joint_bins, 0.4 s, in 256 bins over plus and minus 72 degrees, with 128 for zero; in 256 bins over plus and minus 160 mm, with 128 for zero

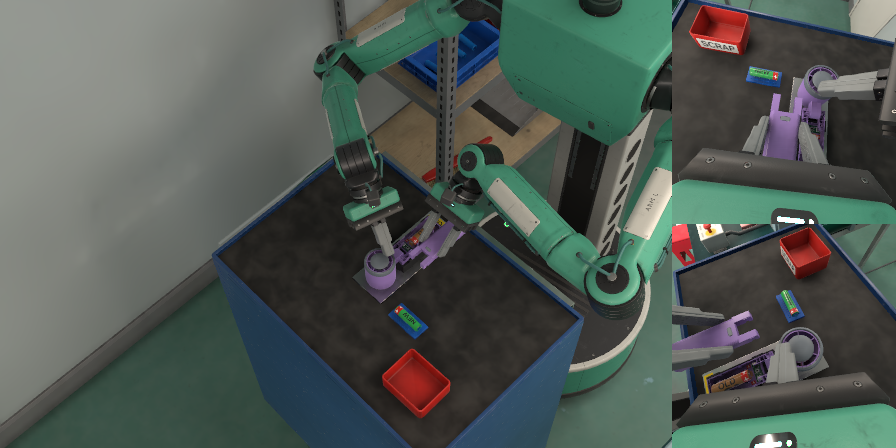R joints 34 43 -38 116 -112 71 -18, 557 -139 1054, 28 59 -75, 92 -40 3, 0. L joints 75 11 -96 118 -146 96 98, 490 -68 1060, 63 -9 -77, -14 -99 0, 43. Torso joints 777. Camera 1341 544 2788, -37 -39 -84, -63 77 -8

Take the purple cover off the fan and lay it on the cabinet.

128 128 128 128 128 128 128 1 122 137 117 128 115 118 131 76 127
